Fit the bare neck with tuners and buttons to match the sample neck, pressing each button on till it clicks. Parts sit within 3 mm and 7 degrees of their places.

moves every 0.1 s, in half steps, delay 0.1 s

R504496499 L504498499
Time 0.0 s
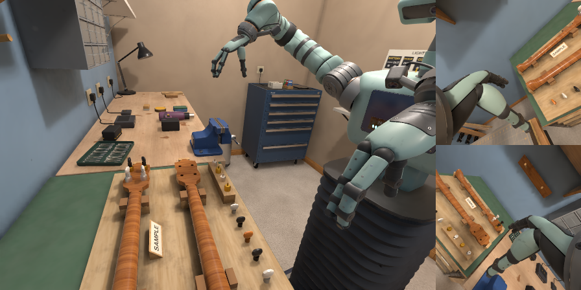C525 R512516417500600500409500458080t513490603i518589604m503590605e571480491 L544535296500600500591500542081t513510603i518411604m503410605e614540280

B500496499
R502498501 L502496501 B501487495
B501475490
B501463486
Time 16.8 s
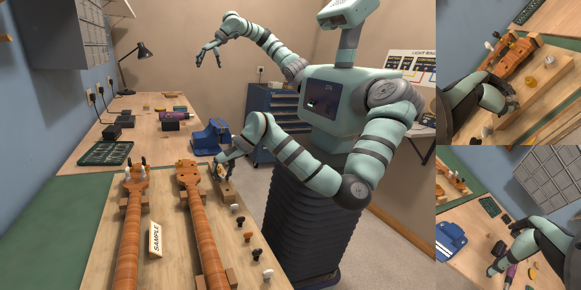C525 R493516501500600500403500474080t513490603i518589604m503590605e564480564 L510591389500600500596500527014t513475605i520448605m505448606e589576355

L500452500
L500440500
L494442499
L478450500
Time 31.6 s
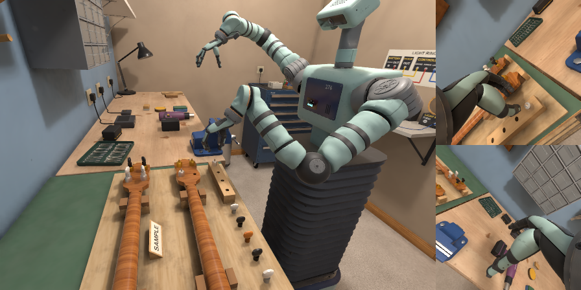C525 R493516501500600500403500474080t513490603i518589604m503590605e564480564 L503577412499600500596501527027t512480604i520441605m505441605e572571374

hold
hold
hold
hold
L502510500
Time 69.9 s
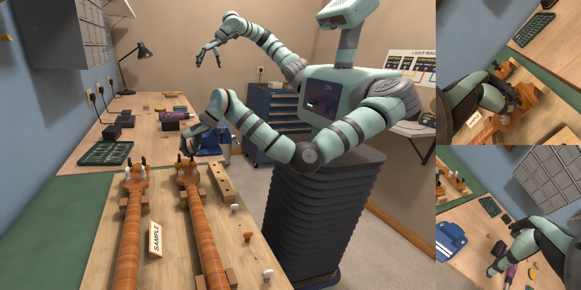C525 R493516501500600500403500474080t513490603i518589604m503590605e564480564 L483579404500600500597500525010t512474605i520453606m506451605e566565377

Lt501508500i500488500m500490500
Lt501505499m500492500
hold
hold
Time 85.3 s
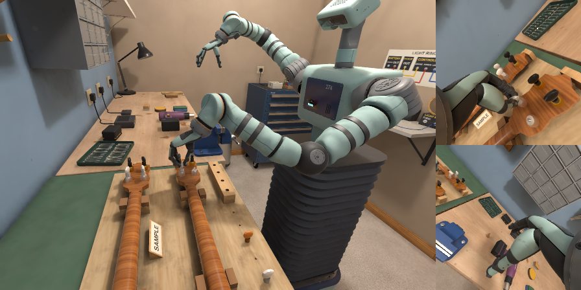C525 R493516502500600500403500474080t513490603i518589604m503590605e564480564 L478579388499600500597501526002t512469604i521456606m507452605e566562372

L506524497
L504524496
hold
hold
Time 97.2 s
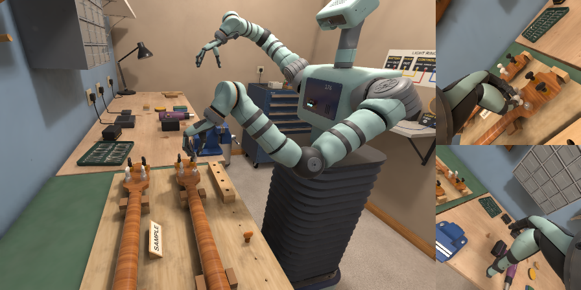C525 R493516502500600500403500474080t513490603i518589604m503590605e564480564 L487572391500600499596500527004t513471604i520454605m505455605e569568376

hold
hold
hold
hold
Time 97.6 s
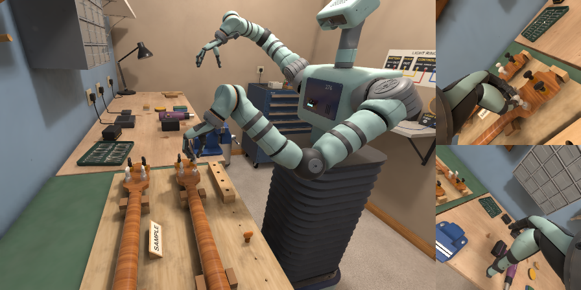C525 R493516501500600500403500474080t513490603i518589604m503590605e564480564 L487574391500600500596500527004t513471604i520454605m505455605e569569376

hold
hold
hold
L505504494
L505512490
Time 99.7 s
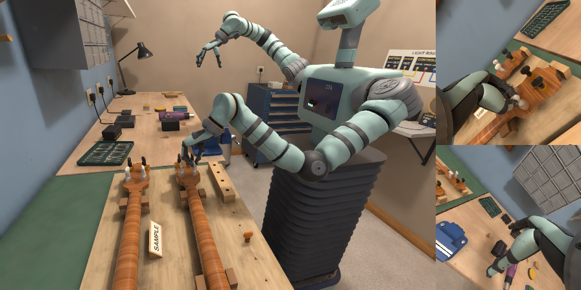C525 R493516502500600500403500474080t513490603i518589604m503590605e564480564 L486579389499600500596501527002t513470604i522455605m505456604e571570375

L494524495i494511495
L494526495
hold
hold
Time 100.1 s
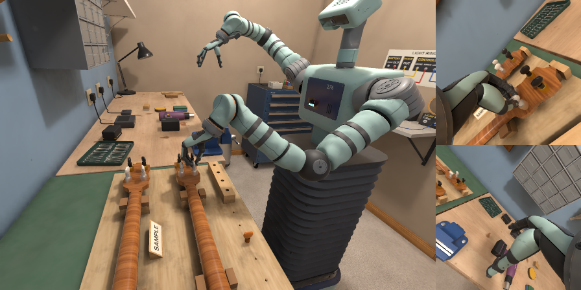C525 R494516502500600500403500474080t513490603i518589604m503590605e563480563 L486580389499600500596501527003t513471604i521456605m506456604e571570375

hold
L497516494t503476490m498510495
L498508496t503480492i497509496m498508496
L500500498t502482494i497507497m500507497
L504494498t502485495m502506497
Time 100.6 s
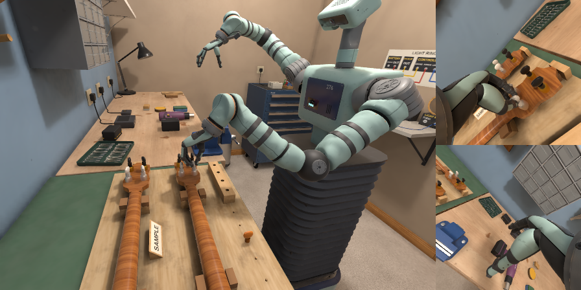C525 R493516502500600500403500474080t513490603i518589604m503590605e563480563 L486579389500600500596500527003t512471604i521456605m503456604e570570375

L508490499t502486495i497506497m501506497
L510486501t502487496i498506498
L510486501t501488496m499506497
Lt501489497i499506498
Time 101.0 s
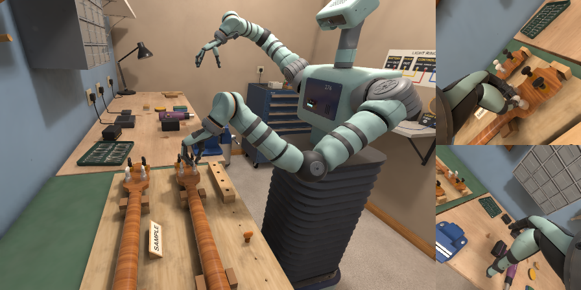C525 R492516501500600500403500474080t513490603i518589604m503590605e564480564 L486578389500600500596500527004t513471604i520454605m506455605e571570375

hold
L502496498m499505497
hold
hold
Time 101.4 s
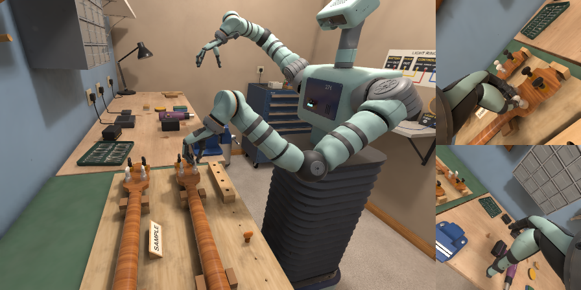C525 R493516501500600500403500474080t513490603i518589604m503590605e564480564 L487577389500600500596500527004t513472604i520455605m505455605e571570375

L504500498500504500500
L504504498500506500500t501490497i498505498
L502506498500504500500
L502506498500502500500i499505498
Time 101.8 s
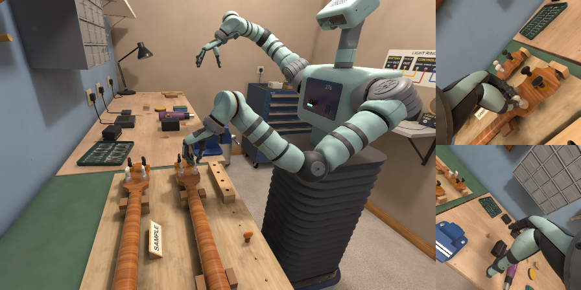C525 R493516501500600500403500474080t513490603i518589604m503590605e564480564 L487578389500600500597500525004t513472604i520455605m505455605e571571375

L502502500500502500500m500505498
hold
L504498498
hold
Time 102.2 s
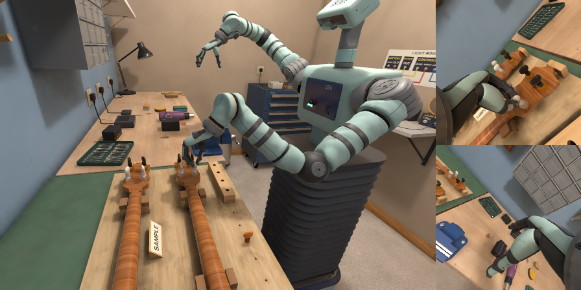C525 R493516501500600500403500474080t513490603i518589604m503590605e564480564 L486579390500600500597500523004t513471604i521455605m505455605e571571375

Lt500491498i499504499
Lt500496499i499502499m500502499
Lt500501500i500499500m500499500
hold
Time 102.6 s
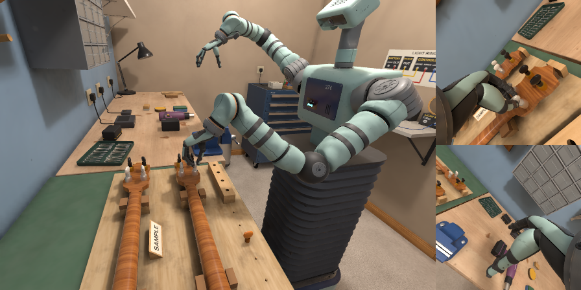C525 R493516501500600500403500474080t513490603i518589604m503590605e564480564 L487579389500600500597500523005t513472605i521454605m505455605e571571375

Lt500501500i500498500m500498500
Lt500502500i500497500m500497500
Lt500504500i500495500m500495500
Lt500509500i500489500m500488500
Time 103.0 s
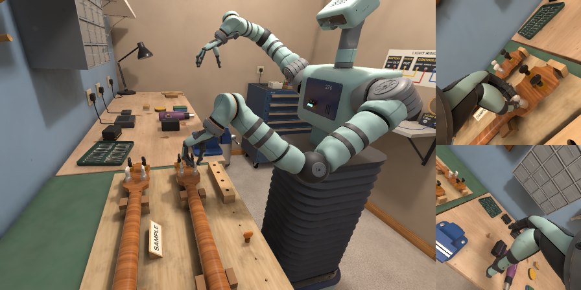C525 R493516501500600500403500474080t513490603i518589604m503590605e564480564 L487579389500600500597500523012t513475605i521451605m505451605e571571375

Li500490500m500489500
Lt500504500
hold
Lt500499500i499499500
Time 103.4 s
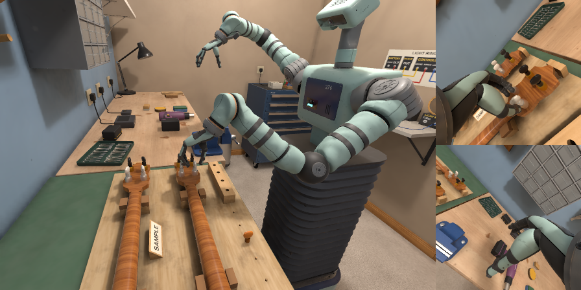C525 R493516501500600500403500474080t513490603i518589604m503590605e564480564 L487579389500600500597500523028t513482605i521441605m506441605e571571375

hold
hold
L502480498
L502462498e486482496
L506454497
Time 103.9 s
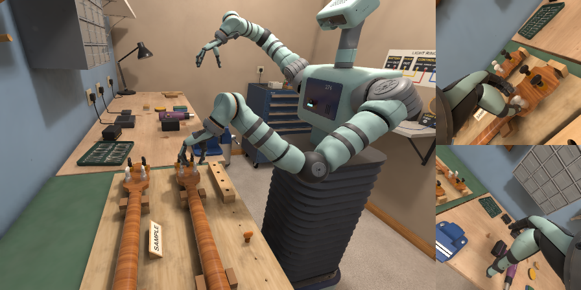C525 R493516501500600500403500474080t513490603i518589604m503590605e564480564 L487577389500600500597500523028t513481605i520441605m506441605e570569374

L513454493
L524468486
L532478479
L537476476500498500500
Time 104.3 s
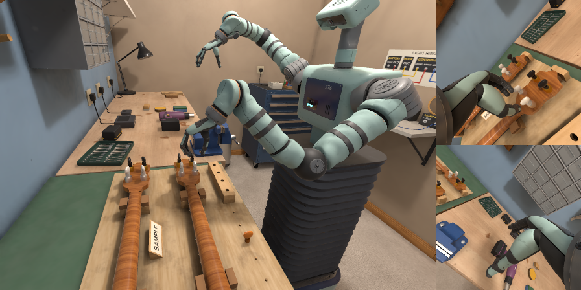C525 R493516501500600500403500474080t513490603i518589604m503590605e564480564 L489569388500600500597500523028t513481605i520441605m506440605e569568374

L537470476500496500500
L534462480500496500500
L530460483500496498500
L519468488e494490499
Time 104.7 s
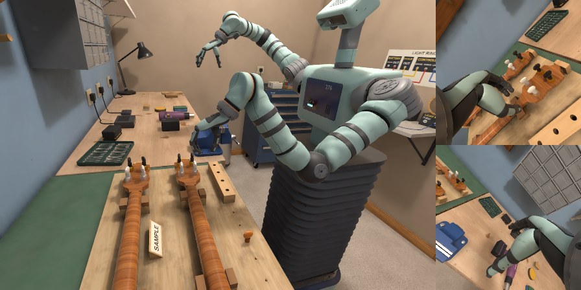C525 R493516501500600500403500474080t513490603i518589604m503590605e564480564 L497562383499600500597501526028t513481605i520441605m506440605e571570375

L511480493e497488488
L506488497e500492484
Le500494486
L504496498
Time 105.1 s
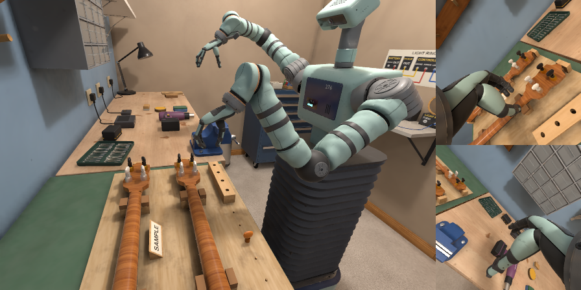C525 R493516501500600500403500474080t513490603i518589604m503590605e564480564 L499559382500600500596500526028t513481605i520441605m506440605e570568372

hold
hold
L488498503t500498500i500502500m500502500
L469498507t500495499
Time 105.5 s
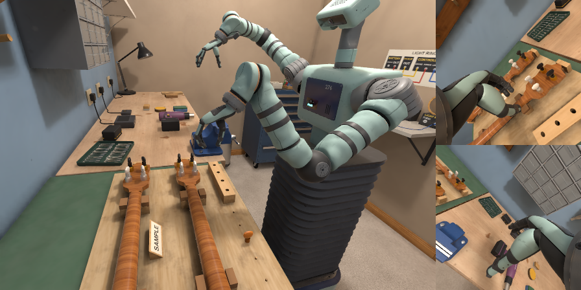C525 R493516501500600500403500474080t513490603i518589604m503590605e564480564 L499559382500600500596500526028t513481605i520441605m506440605e570568372

L451496511t500499500
L440496516
L440498514t500501500
L448502512
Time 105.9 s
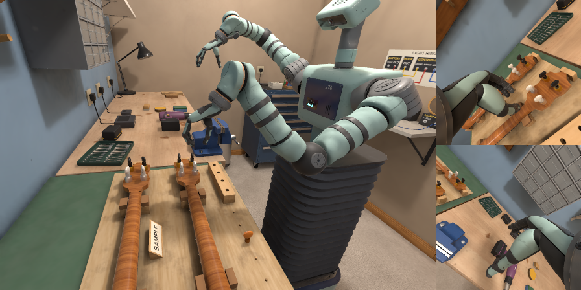C525 R493516501500600500403500474080t513490603i518589604m503590605e564480564 L487559385501600500596499526024t513479605i520443605m505442605e564559373

L461510510
L473518507
L483528504
L492534501
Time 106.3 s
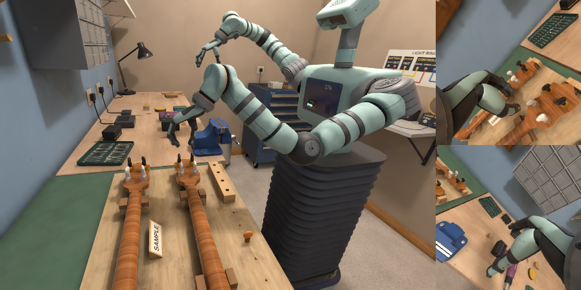C525 R493516501500600500403500474080t513490603i518589604m503590605e564480564 L478563387501600500596499526024t513479604i520443605m505442605e562556374

L500526500
L502516498
L504508498
hold
